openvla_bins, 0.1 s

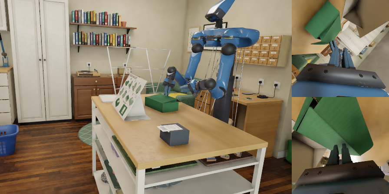R 170 -27 1805, -24 90 -35, 94 30 14, 14. L 268 -59 1617, -73 13 67, -50 -78 -39, 16. Base. Camera 1309, 5 -97 -22

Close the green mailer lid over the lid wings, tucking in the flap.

128 127 128 128 128 128 38 128 128 128 128 128 128 43 128 128 128
